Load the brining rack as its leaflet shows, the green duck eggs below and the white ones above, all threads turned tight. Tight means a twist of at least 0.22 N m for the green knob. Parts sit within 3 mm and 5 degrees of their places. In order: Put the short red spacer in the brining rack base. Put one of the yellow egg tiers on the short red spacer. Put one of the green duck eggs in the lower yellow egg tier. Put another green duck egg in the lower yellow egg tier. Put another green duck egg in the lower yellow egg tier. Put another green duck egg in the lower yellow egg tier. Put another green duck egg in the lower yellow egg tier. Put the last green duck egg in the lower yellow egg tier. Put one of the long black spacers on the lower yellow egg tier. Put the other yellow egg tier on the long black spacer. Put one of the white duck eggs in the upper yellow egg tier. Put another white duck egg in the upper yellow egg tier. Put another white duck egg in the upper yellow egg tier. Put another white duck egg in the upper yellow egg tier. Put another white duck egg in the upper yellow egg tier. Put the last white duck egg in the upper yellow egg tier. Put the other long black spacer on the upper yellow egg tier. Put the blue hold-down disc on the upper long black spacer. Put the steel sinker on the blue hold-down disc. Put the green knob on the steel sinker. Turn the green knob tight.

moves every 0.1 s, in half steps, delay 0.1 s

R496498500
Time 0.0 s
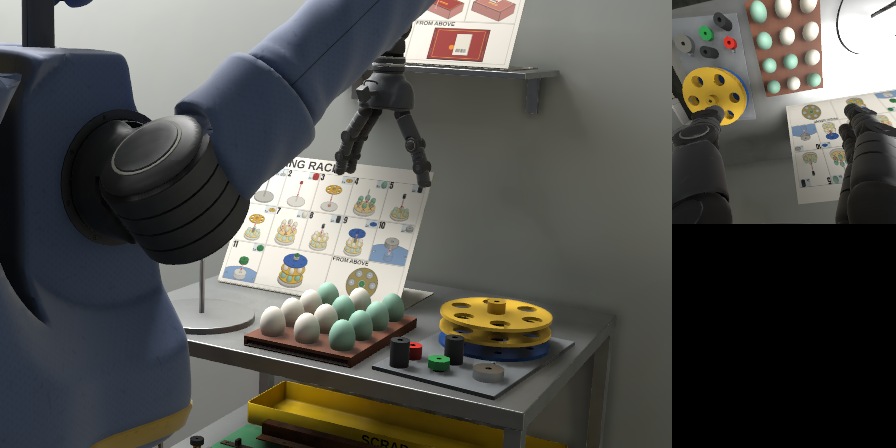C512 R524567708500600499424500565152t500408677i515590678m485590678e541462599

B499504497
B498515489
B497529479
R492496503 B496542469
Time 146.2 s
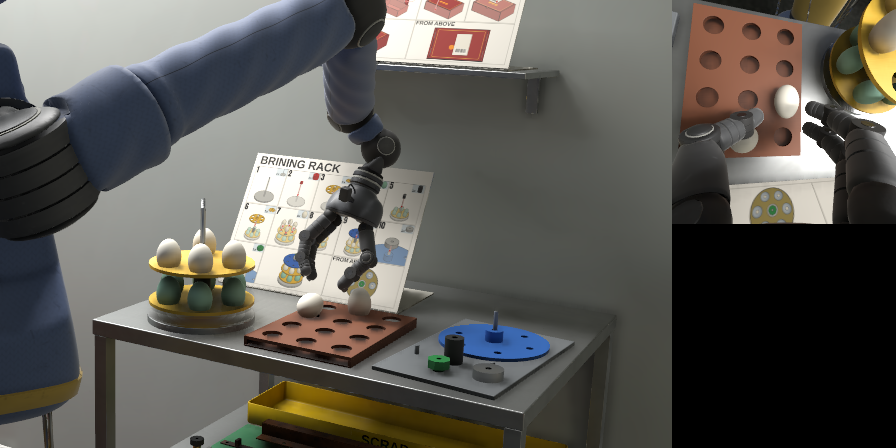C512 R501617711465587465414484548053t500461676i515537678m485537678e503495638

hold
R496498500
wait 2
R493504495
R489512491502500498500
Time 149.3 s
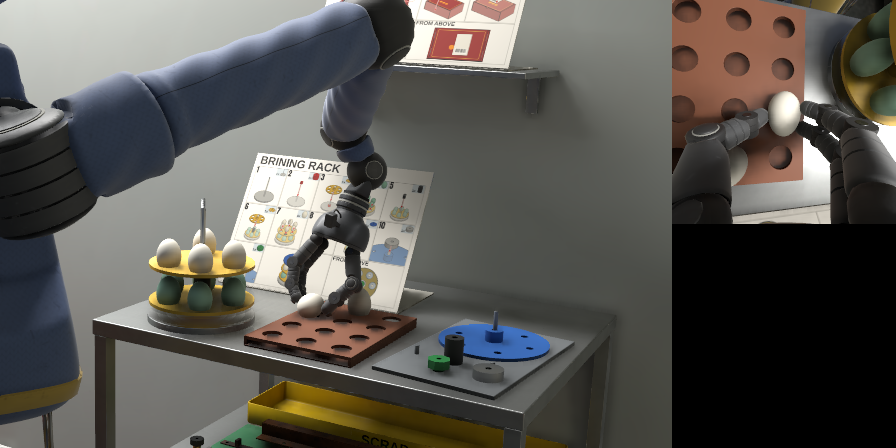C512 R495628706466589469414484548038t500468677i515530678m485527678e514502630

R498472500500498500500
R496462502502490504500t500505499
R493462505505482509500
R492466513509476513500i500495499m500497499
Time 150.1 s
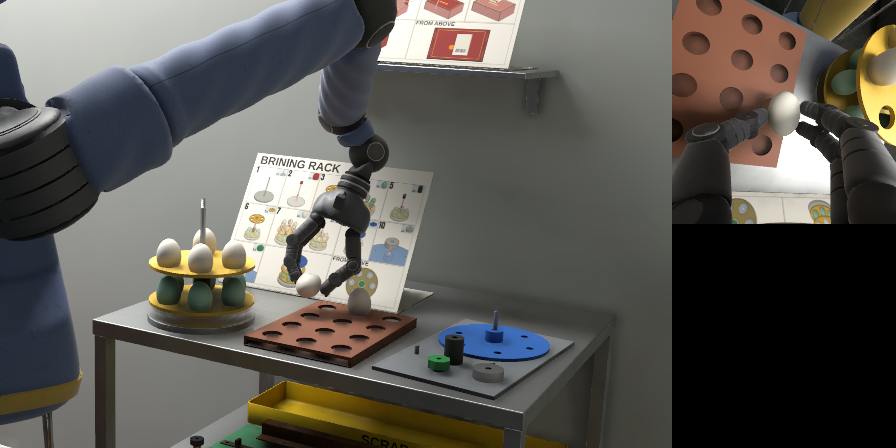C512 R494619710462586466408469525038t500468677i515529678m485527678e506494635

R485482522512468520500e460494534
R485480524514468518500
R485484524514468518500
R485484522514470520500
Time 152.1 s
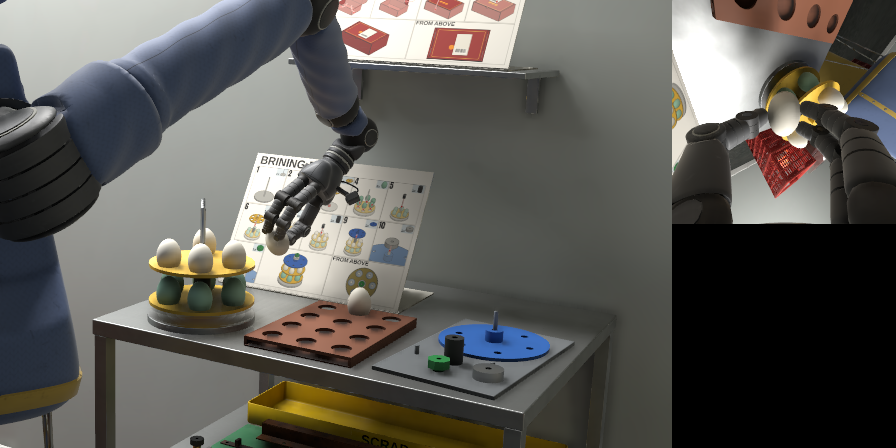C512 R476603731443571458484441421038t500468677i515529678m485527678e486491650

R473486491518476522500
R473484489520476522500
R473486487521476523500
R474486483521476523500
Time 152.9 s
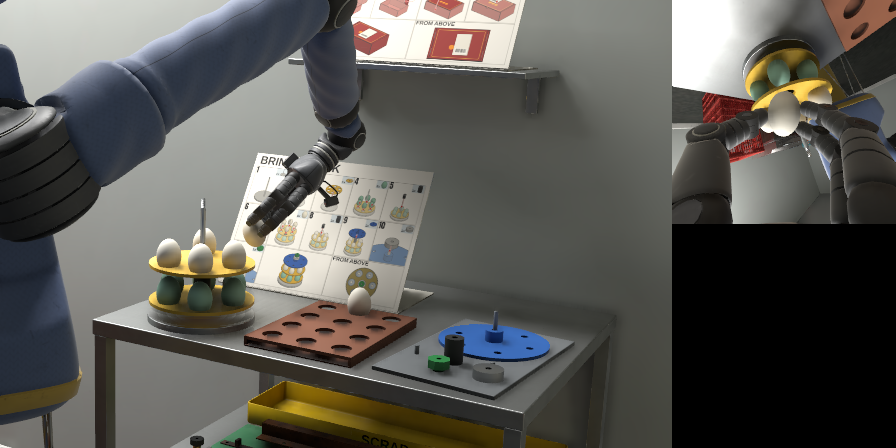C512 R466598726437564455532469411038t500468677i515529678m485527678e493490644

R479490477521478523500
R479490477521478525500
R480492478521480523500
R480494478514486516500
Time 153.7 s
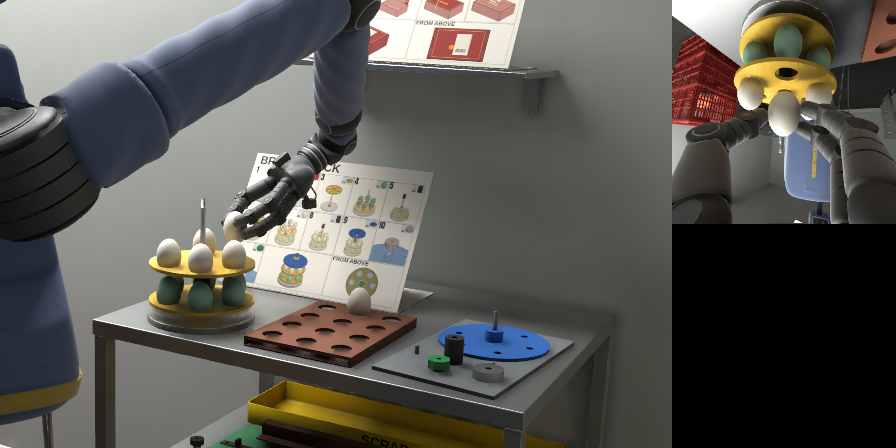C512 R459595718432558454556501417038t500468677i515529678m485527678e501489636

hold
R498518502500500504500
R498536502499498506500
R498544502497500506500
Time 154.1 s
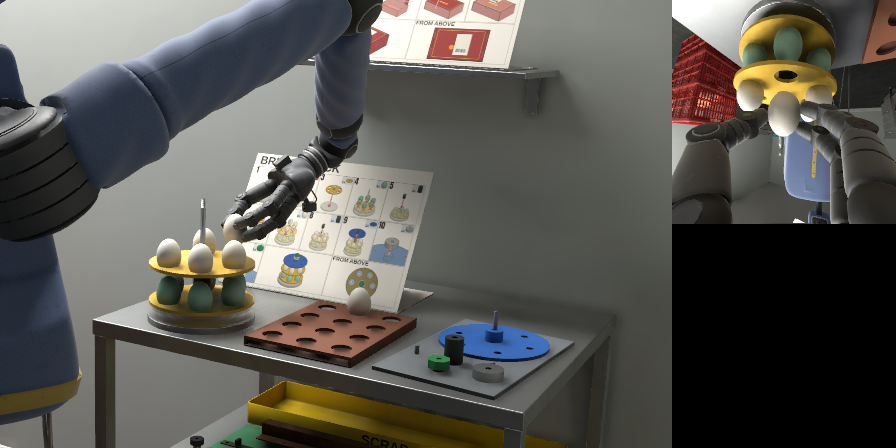C512 R459598718431556454556501417038t500468677i515529678m485527678e502490636

R498536502
R498526500500500500500
R496514500t500505499i500496499m500498500
Rt500502500i500499500m500499500
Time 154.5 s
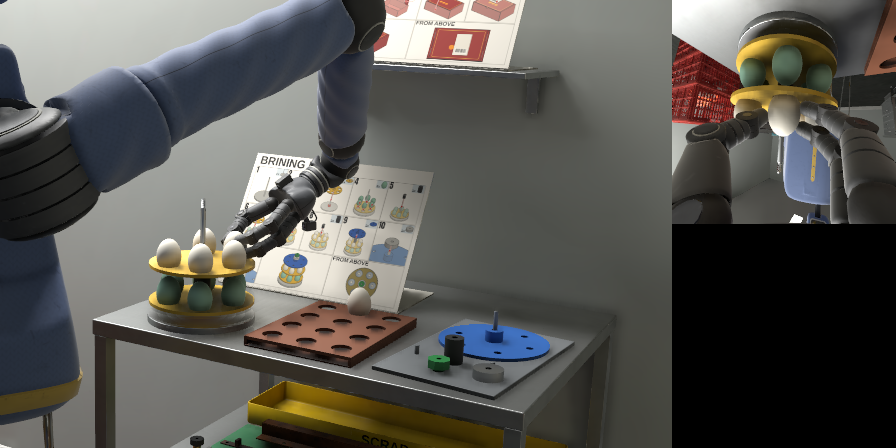C512 R459605718430554453557502418038t500468677i515529678m485527678e503497639

Rt500499500i500501500m500501500
Rt500498500i500502500m500502500
Rt500496500i500504500m500504500
Rt500496500i500505500m500505500
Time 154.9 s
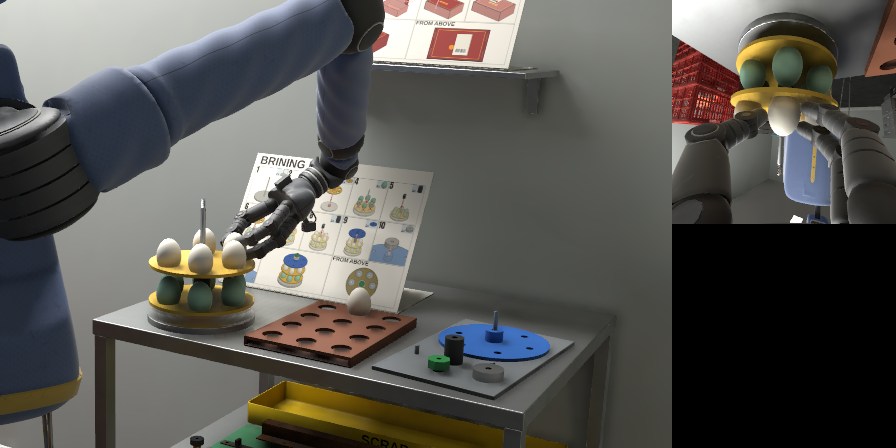C512 R459605718430555453557502418041t500467677i515531678m485529678e503497639

Rt500495500i500507500m500508500
Ri500507500
Ri500504500
Ri500501500
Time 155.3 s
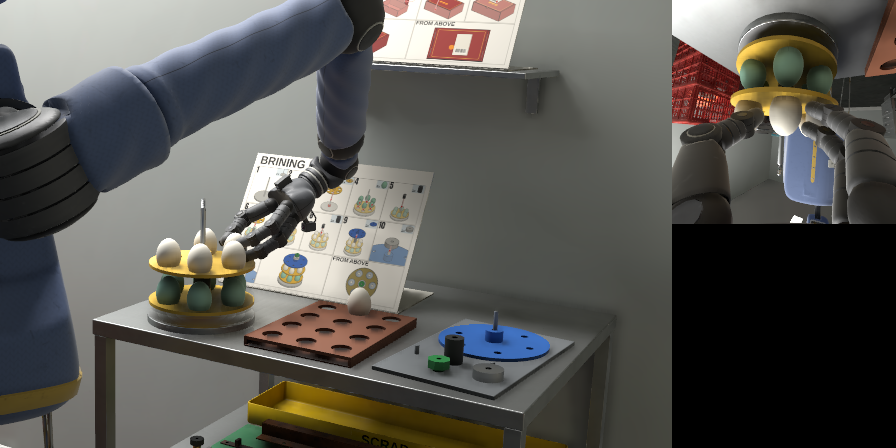C512 R459605718430555453557502418053t500462677i515538678m485536678e503497639

hold
Ri500499500
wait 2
R498486500
R498470498t500501500m500499500
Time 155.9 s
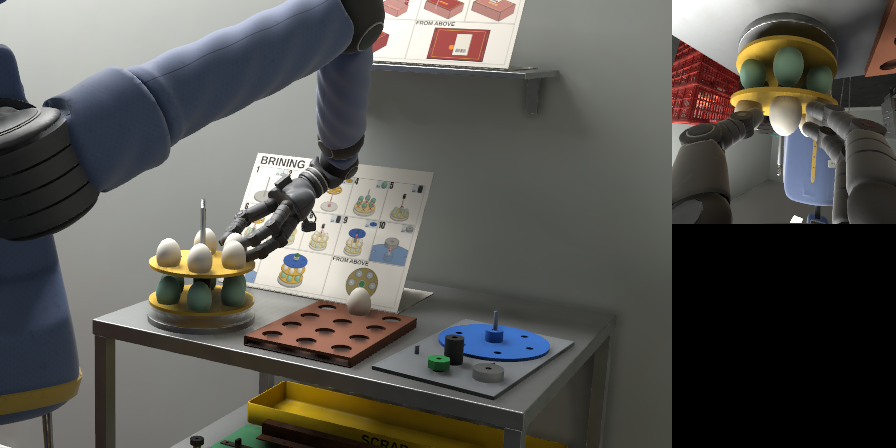C512 R459605718430555453557502418054t500461677i515538678m485537678e503497639

R499452490501502494500t500504499i500497499m500497499
R501444474499504488500t500507499i500495499m500494499
R509446445500508480500t500502500i500499500m500498500
R516456417501512474500t500499500i500499500
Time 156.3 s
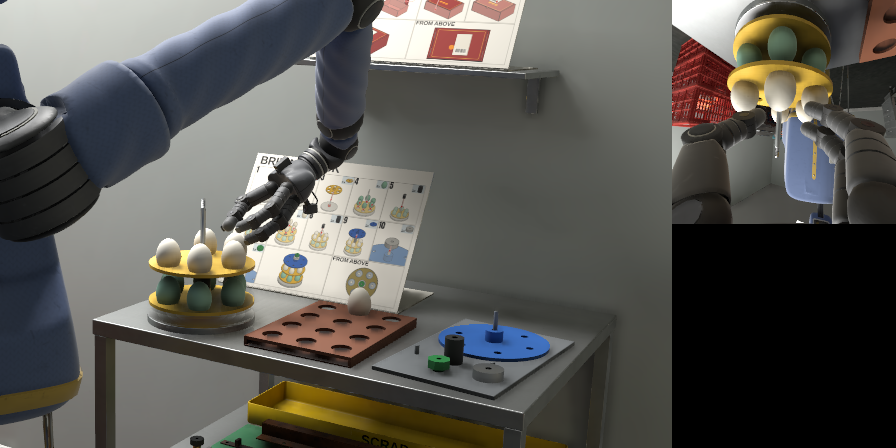C512 R459596714433559455555498416046t500466676i515535677m485534678e502489635

R522464400502514470500m500502500
R522472396502514468500
R528480399502516468500m500501500e469400420
R536486402502516468500e484422418
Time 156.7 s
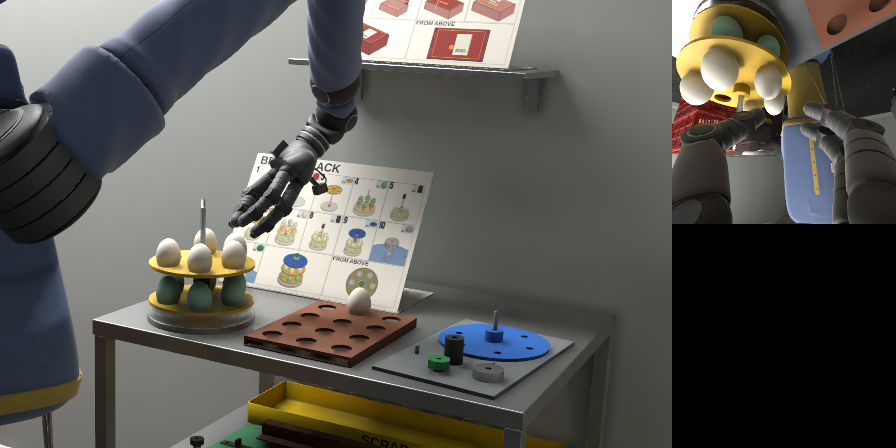C512 R464590694443573463544489411049t500464676i515535678m485535678e498464618

R551494409502516470500e504446418
R566504421504516470500e519470424
R581518443504516468500e534496438
R589526466504518468500e546518455
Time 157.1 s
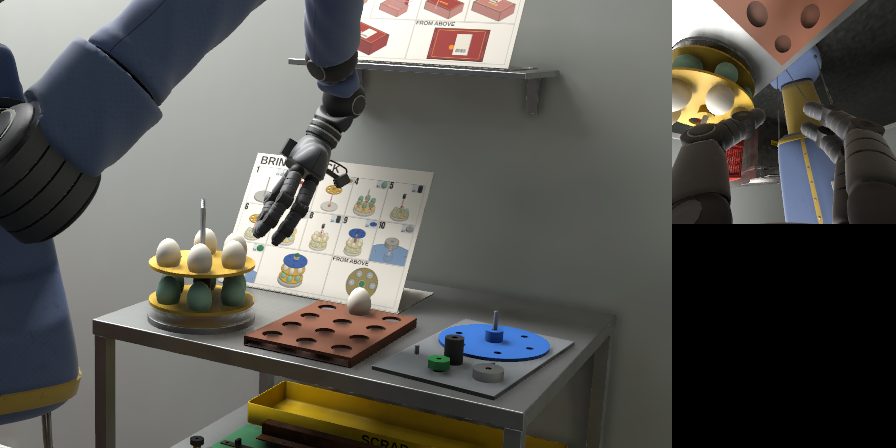C512 R477590676455585472529484406049t500463676i515535678m485535678e499451598

R589536498504518470500e555540478
R586542526506518470500e559560497
R577546551507520471500e561576515
R566544568507520471500e555582525
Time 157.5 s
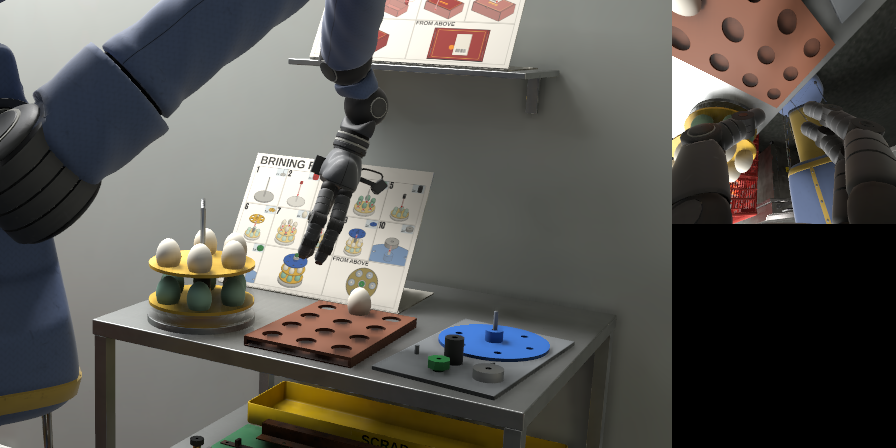C512 R496598677470593481512484402049t500463676i515535678m485535678e510458591

R555542579509520471500e533568542
R548542584511522473500e510548552
R542540590513522473500
R538540589513522473500
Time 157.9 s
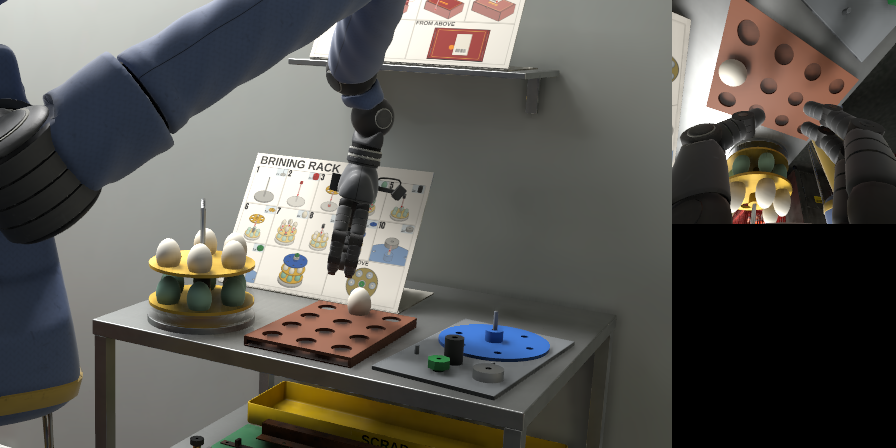C512 R509607693486599491495490401049t500463676i515535678m485535678e517471597

R533534582513518477500
R526530570510514483500
R516520550507508491500
R508512533
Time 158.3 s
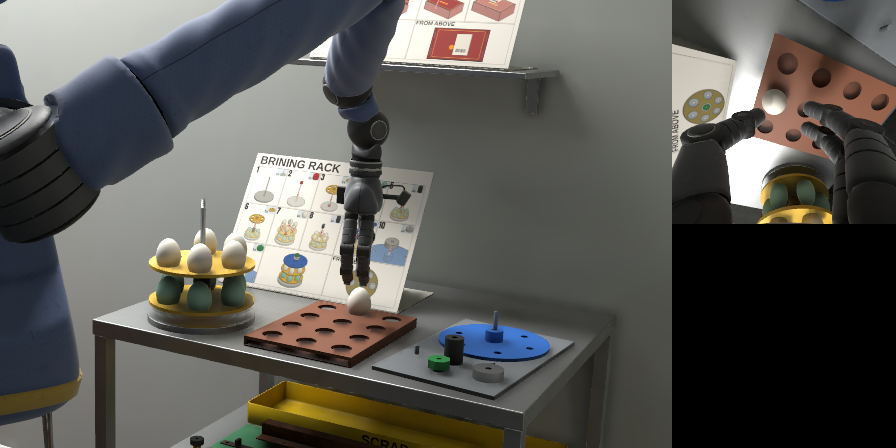C512 R516614707498600498483498401049t500463676i515535678m485535678e516477608

R504506517
hold
hold
hold
R496512504500500498500
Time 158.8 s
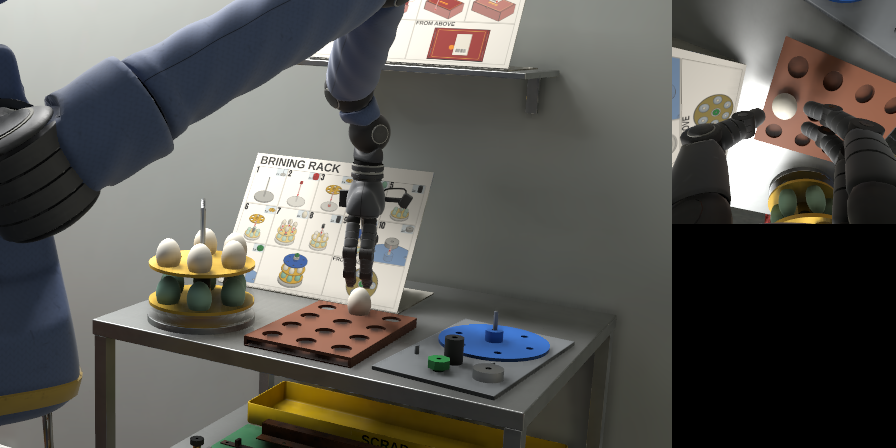C512 R517616711499600500482499402049t500463676i515535678m485535678e516480611

R496530504
R496548502
R498556500t500504500i500497500m500496500
R496546500i500496500m500495500e521546511
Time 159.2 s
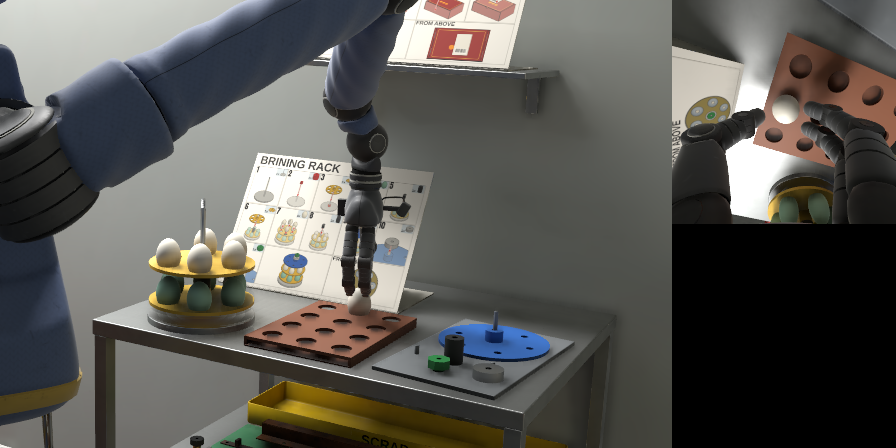C512 R517620712500600500482500402049t500463676i515535678m485535678e517483613

R496528500t500504500m500495500e515534506
R498512500t500504500i500496500m500495500e508518503
Rt500504500i500496500m500499500e502508504
Rt500504500m500501500
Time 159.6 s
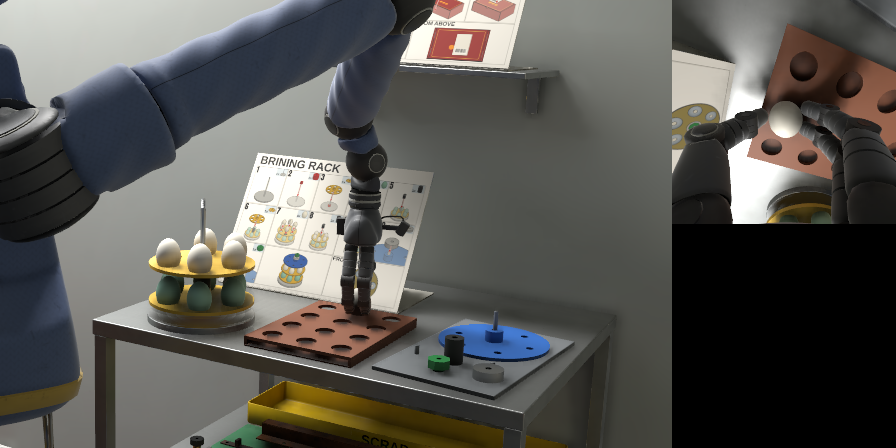C512 R517629712500600500482500402040t500468676i515531678m485531678e519489614

Rt500501500i500501500m500499500
R498496502t500503499i500499500m500496499
R498484500t500504499i500497500m500494499
R494468501500502500500i500496499
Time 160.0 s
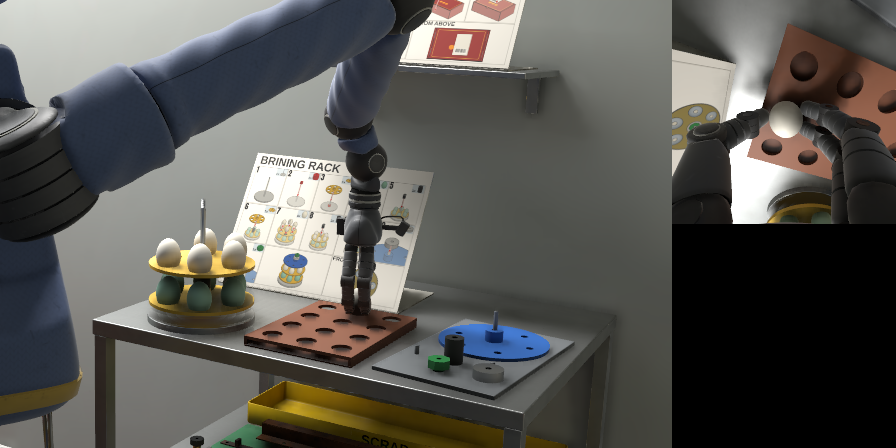C512 R517629712500600500482500402039t500469676i515531678m485531678e519489614

R483448506500508500500t500504499i500496499m500494499
R468432512500516500500t500505499i500496499
R449424522500526500500
R434424528500532500500t500506498
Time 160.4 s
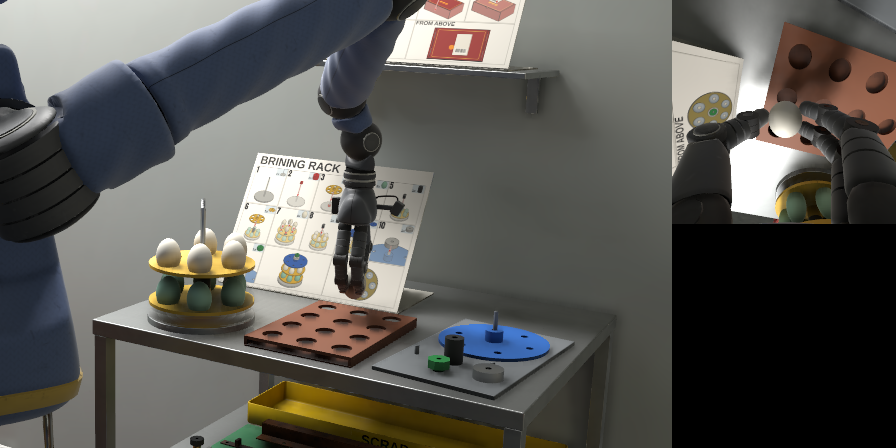C512 R514620713500600500476500403038t500469677i515529678m485530678e517484612

R424424533500534500500e467474522
R421426535500534500500e465474526
R419428535500536500500e464478530
R421428535500536502500e464482530
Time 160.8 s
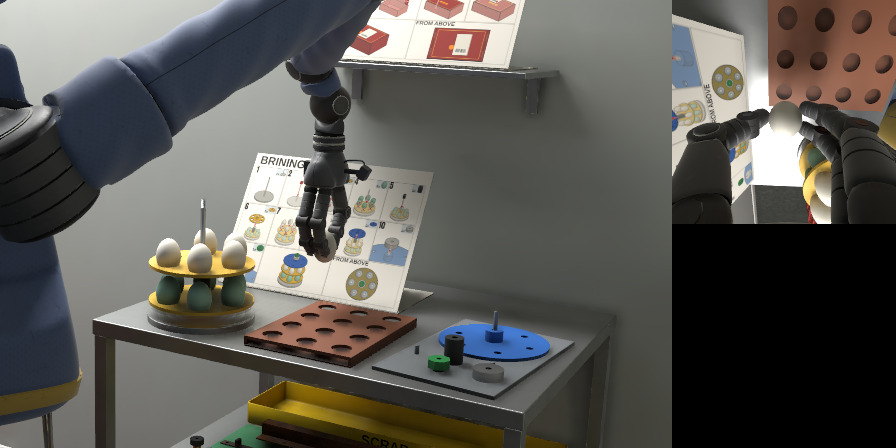C512 R497602720501600501450501413037t500470676i515529678m485530678e511478616

R419430535500534502500
R419432535500534500500
R416434532498534500500
R410440528498534502500
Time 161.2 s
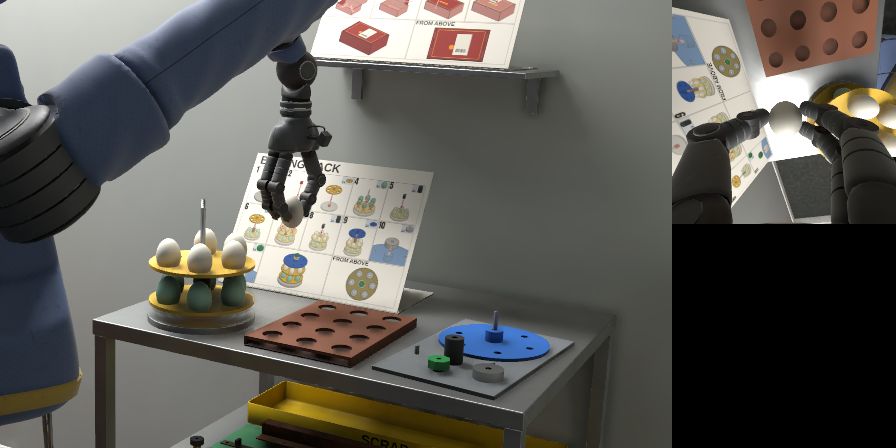C512 R481588727501600500429501429037t500470676i515529678m485530678e503473621

R405448521500534502500
R402456515500536500500e462486528
R395474502500536500500e453472523
R393492489500534500500e462480518
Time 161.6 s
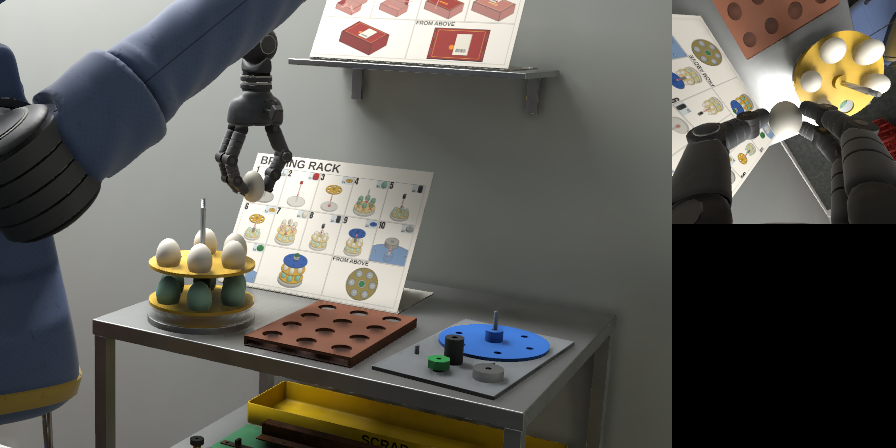C512 R461578731500600500414500450037t500470676i515529678m485530678e495469627

R396516474500534502500e488506515
R406532463500534502500
R417548454500534502500
R427556449500534502500
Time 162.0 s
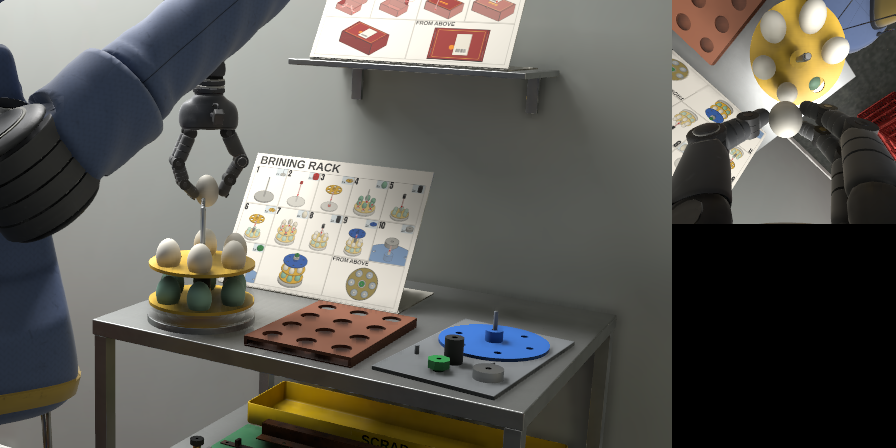C512 R440582725501600500404501473037t500470676i515529678m485530678e490468630

R439556451500530502500
R453548458500522502500
R469534470500512502500
R482520482e505512505
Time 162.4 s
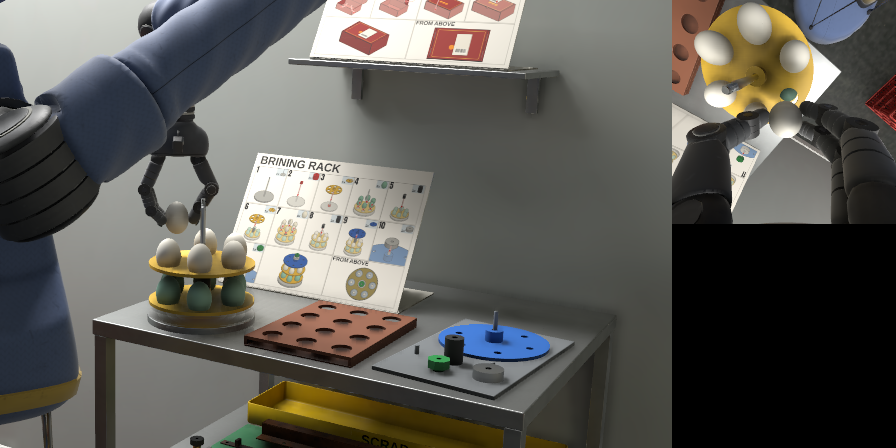C512 R429594716500600500400500492037t500470676i515529678m485530678e495477633

R491508491
hold
hold
R498498500
hold
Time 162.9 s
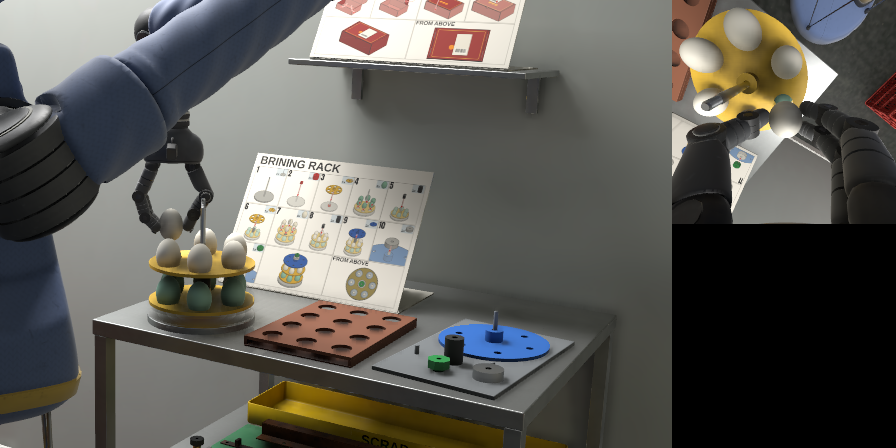C512 R428596714500600500400500492037t500470676i515529678m485530678e495478634

hold
R500518498
R502538496498500498500
R502546498
R500538500500500500500
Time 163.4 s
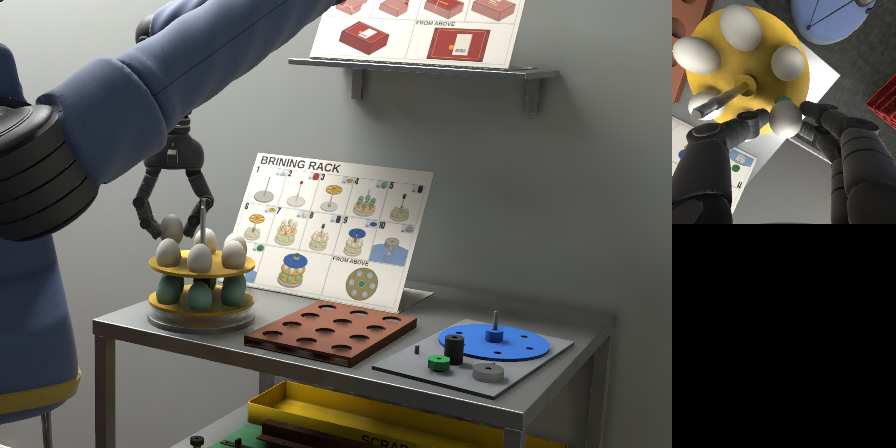C512 R428598714500600500400500492037t500470676i515529678m485530678e496480635

R496524500
R496514498t500504499m500496499
Rt500501500i500499500m500498500
Rt500499500i500501500m500501500
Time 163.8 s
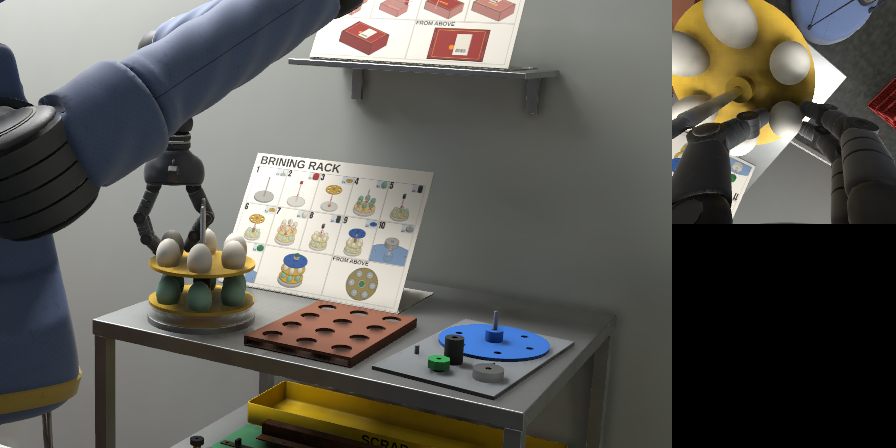C512 R428606714500600500400500492037t500470676i515529678m485530678e497484637

Rt500498500i500502500m500502500
Rt500497500i500504500m500504500
Rt500496500i500504500m500504500
Rt500497500m500504500
Rt500498500i500502500
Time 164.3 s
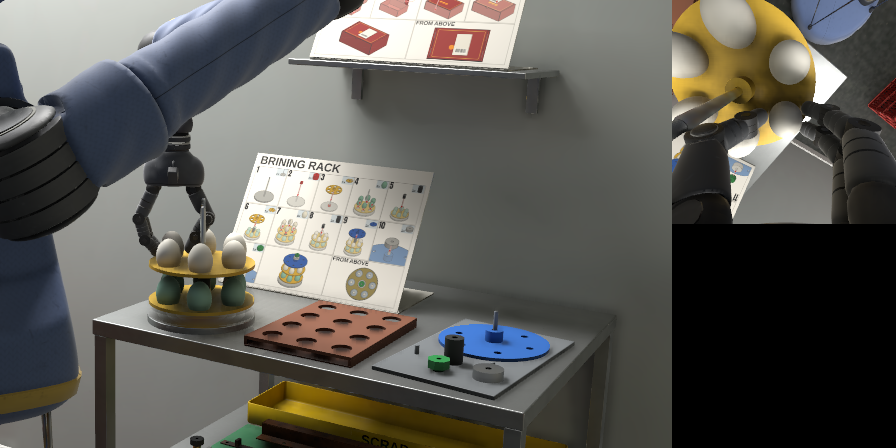C512 R428606714500600500400500492044t500466676i515533678m485533679e497485637

Rt500499500
Rt500499500i500501500
Rm500500499
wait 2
R498484500
R500468500t500504500i500496500m500496500
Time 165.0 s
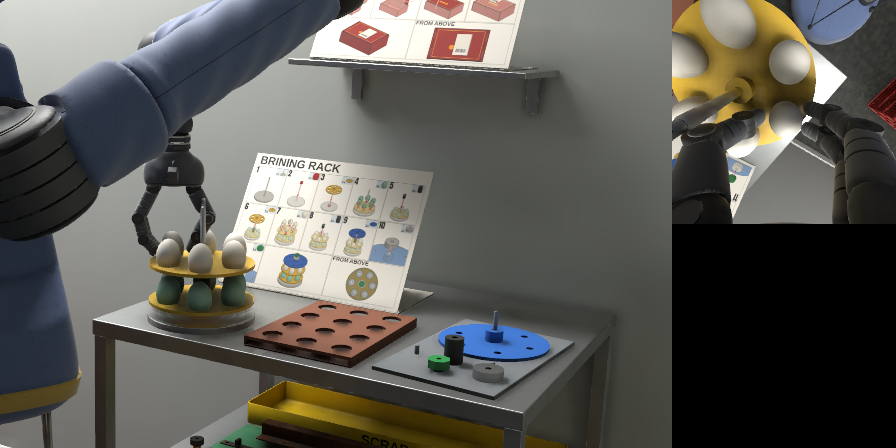C512 R428606714500600500400500492049t500464676i515535678m485535678e497485637

R510448501500506500500t500505500i500495500
R526436505500514500500i500495500e503468472
R555436513500524500500t500503500i500496500m500496500e512470465
R581442516500530500500i500498500m500499500e507458457
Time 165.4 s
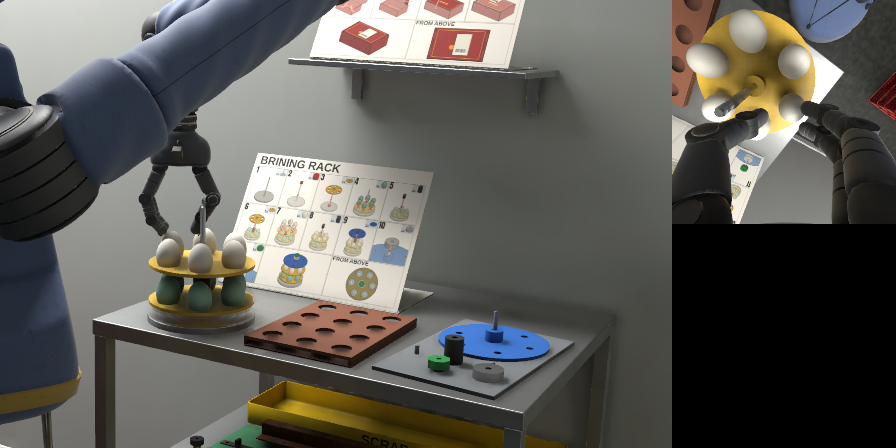C512 R432595715500600500400500499040t500468676i515530678m485532678e497479633

R596452519500532500500t500505499i500496499m500496500e503454454
R601456518500532500500t500501500i500499500m500500501e509468459
R600470502500534500500t500503499i500497499m500498499
R605486484500534498500t500499500i500501500m500499500
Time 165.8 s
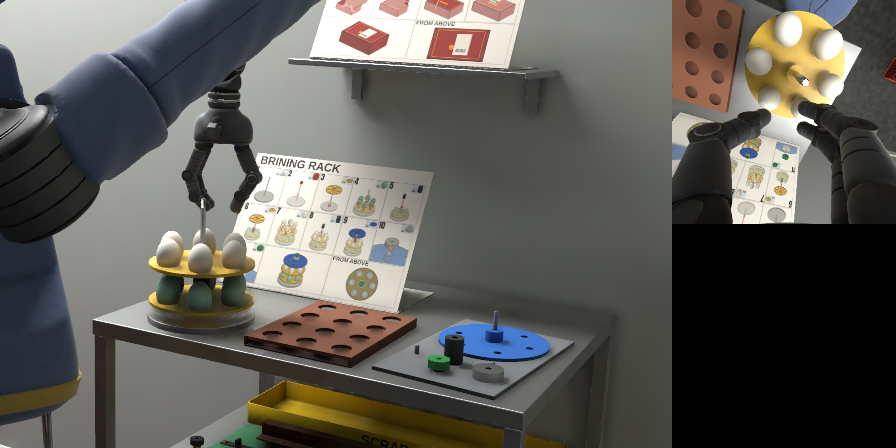C512 R453586719499600500403499523035t500471676i515528678m485529678e499471624

R604500470500532498500m500499500
R599508459500532498500t500498501e552516448
R594514451500532498500e553516444
R591518448500532500500e549514441
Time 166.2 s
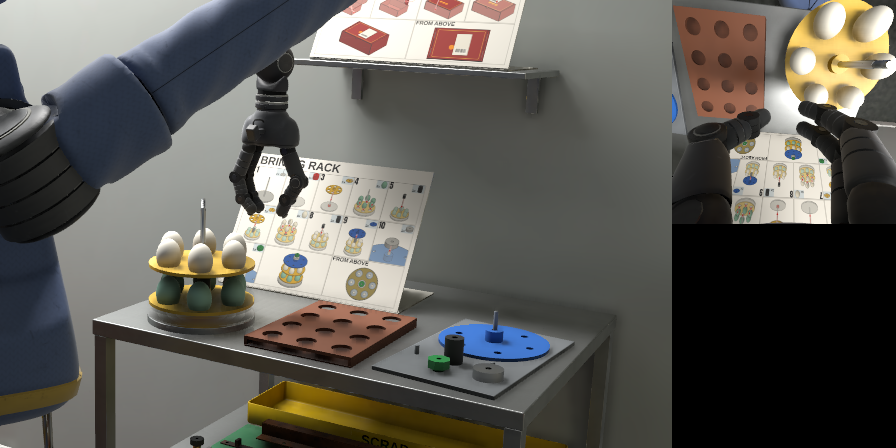C512 R475586712500600500411500545035t500470676i515528677m485528678e510473612

R589524444498534500500e533496439
R587524444498534500500e529496439
R585522442500532498500e538510438
R586526440500532498500e546526435
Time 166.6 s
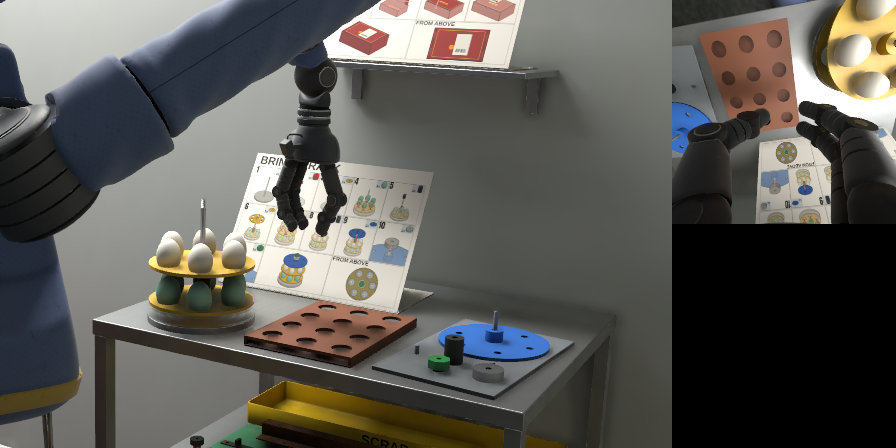C512 R492591701499600500423500564036t500470677i515528677m485528678e518473599

R584530437500532498500e546530437
R582530439500532500500e543532439
R582530437498532500500e540532438
R580530437498532500500e538532438
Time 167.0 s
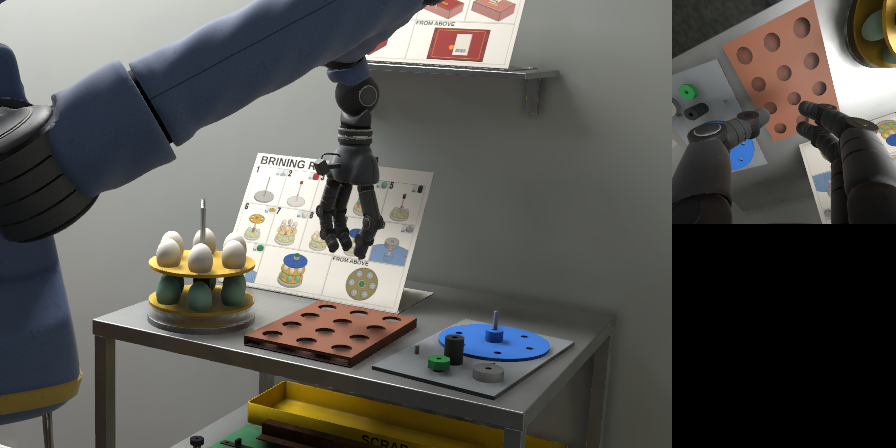C512 R513598687499600500442499582036t500470677i515528677m485528678e528479584

R580530437500532498500e536532436
R580530435500534498500e532532435
R578532433498534498500e530534437
R578532433498532500500e527536439
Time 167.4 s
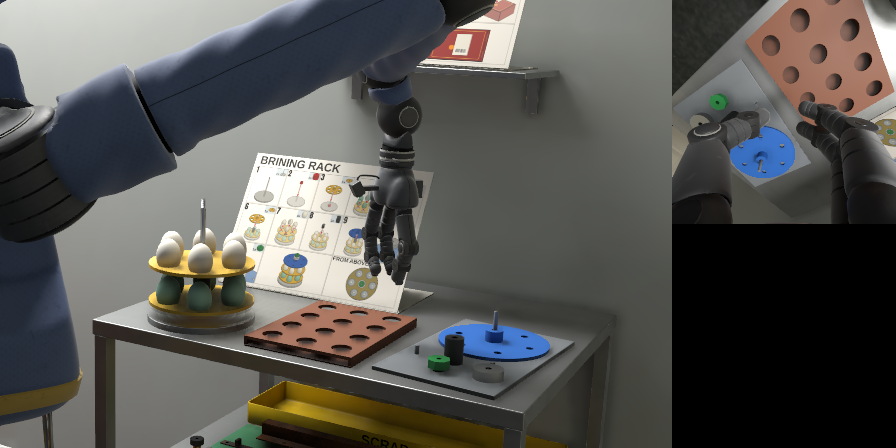C512 R530605673499600500464500593036t500470677i515528677m485528678e535485570

R578532435500532500500e525534439
R576532436500532498500
R567528441500526498500
R554524450498518498500
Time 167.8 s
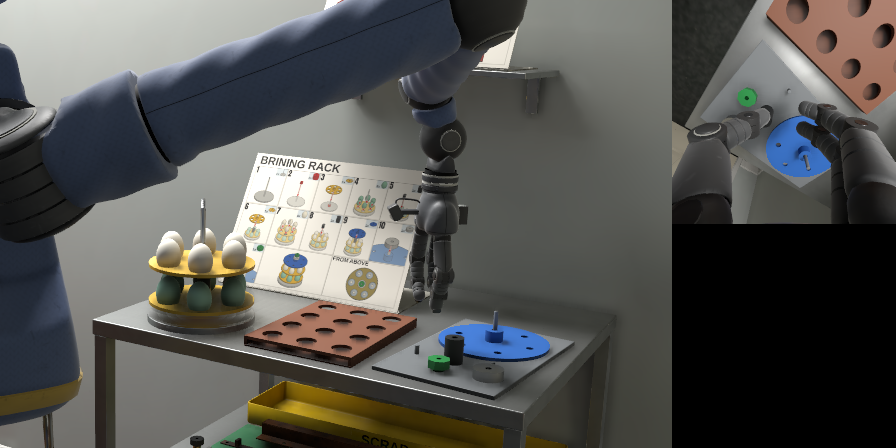C512 R547612659499600500486500599036t500470677i515528677m485528678e540492556

R538516466498510498500
R522508482e503508488
R509502493e500502496
hold
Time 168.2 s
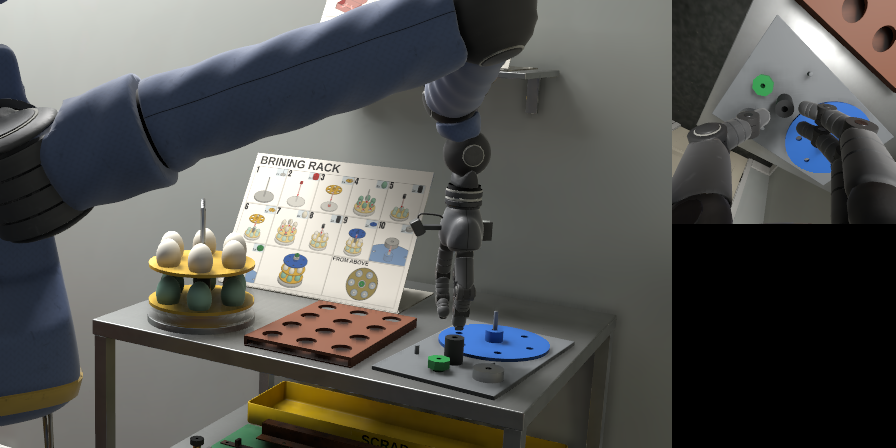C512 R555616653500600500493500600036t500470677i515528677m485528678e542495550

hold
hold
R496510500
R496526500t500502500i500498501m500498500
R496542500t500504499i500499500
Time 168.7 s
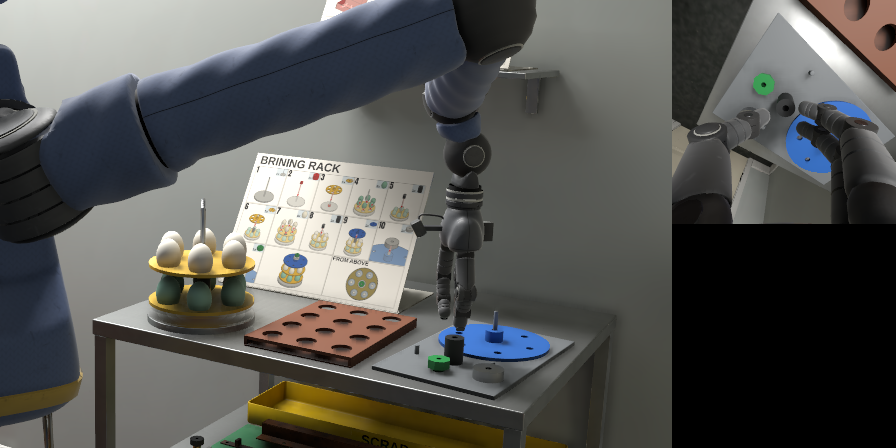C512 R555616653500600500493500600036t500470677i515528677m485528678e542496550

R498548500t500503500i500498500m500497500
R496540500t500505500i500495500m500495500
R496522502e505514505
R496508502t500505500i500496500m500495500e502504502
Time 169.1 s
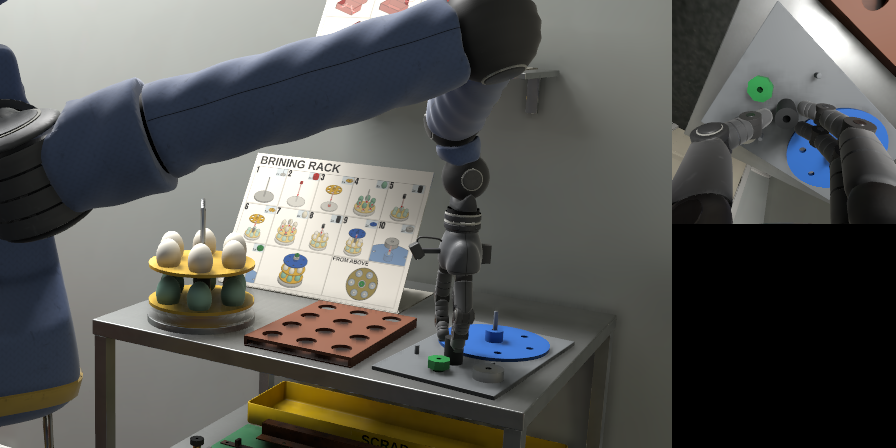C512 R555626652500600499492501600030t500473676i515526678m485525678e544501551

Rt500505500i500495500m500495500
R498498500t500500501i500495500m500499500
Rt500499500i500495500m500501500
Rt500505498i500498499m500497499
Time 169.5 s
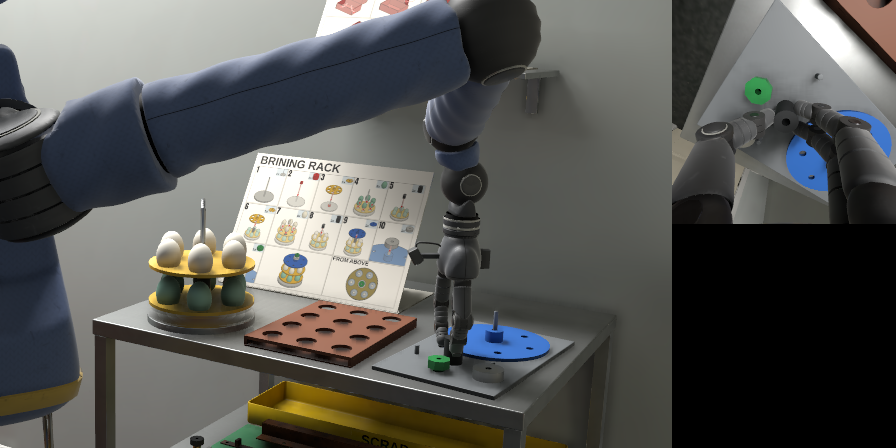C512 R555628652500600500492500600022t500477677i515521678m485522678e544501551

Rt500510496i500497498m500494498
R498490502
R496474502i500496498m500493498
R487460505500498500500
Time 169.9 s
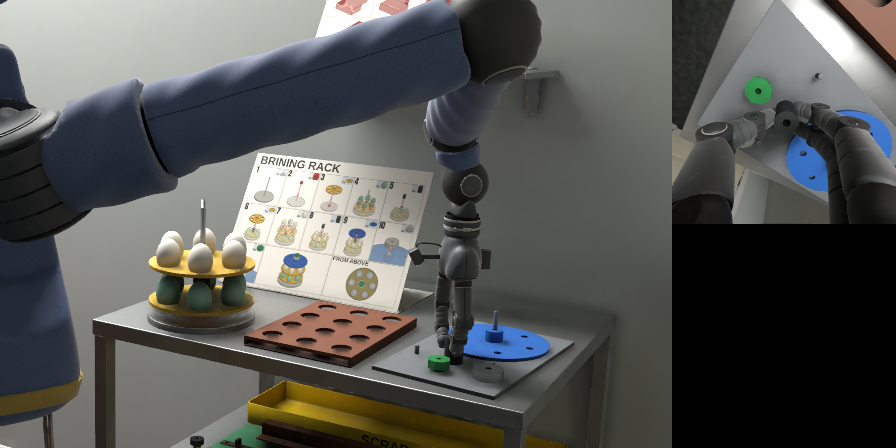C512 R555628652500600500492500600020t500479676i515521678m485522678e544501551

R474450513500496500500
R453446525500494500500
R429444538500490500500e485466528
R412444544500486500500e481464538
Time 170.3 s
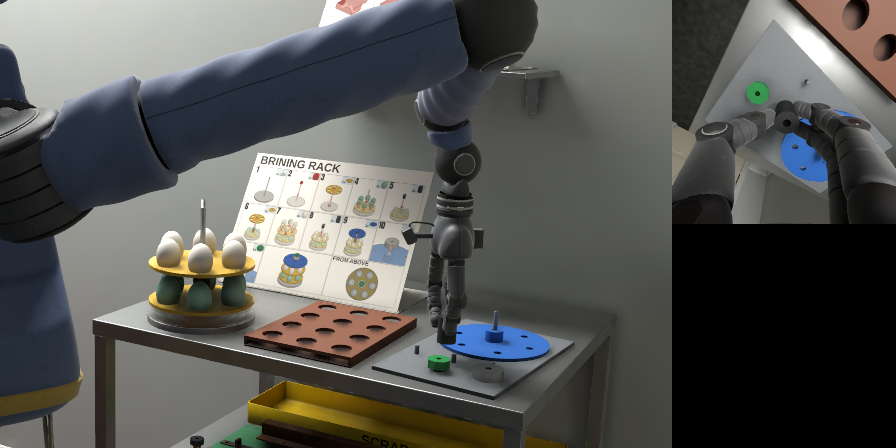C512 R550618655500600500490500599020t500479676i515520677m485522678e543496552

R408444548500486500500e481466542
R408448548500488502500t500508498i500495499m500492498e483470544
R408450548500488502500m500491497e480470548
R408450548500488500500t500510497i500494498e478470550
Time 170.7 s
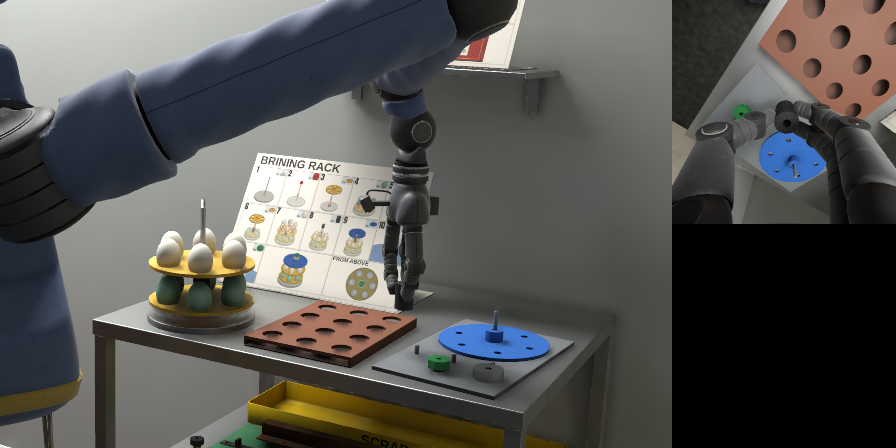C512 R532608664500600500481500598020t500479676i515520677m485522678e538488560

R408450548500486500500e476472550
R408448548500486502500t500510496m500490497e474472551
R408450548500486502500i500494498e472472553
R406452547500488502500e470470553
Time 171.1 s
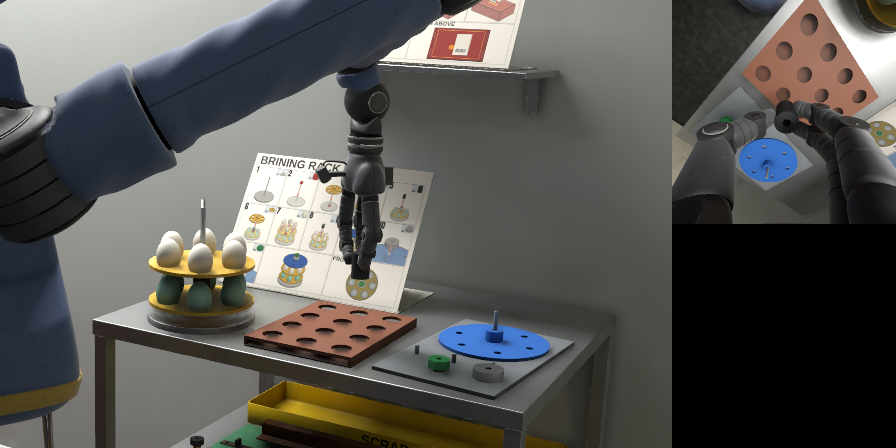C512 R513597674500600500471500596019t500479676i515520677m485522678e533481571

R406452547500488502500t500510496
R408450548500488500500
R408452548500488500500
R408452548500486500500e459472554
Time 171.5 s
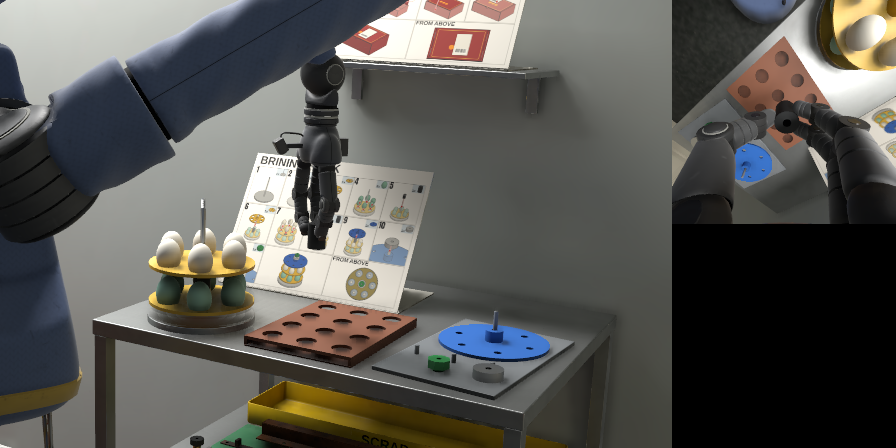C512 R494587684500600500463500593019t500479676i515520677m485522678e525473583

R408452548500486502500e455470553
R406452547500488502500t500506498i500496499m500492498e450464552
R406452547500488502500t500507498e432446548
R408452548502486500500e426444546
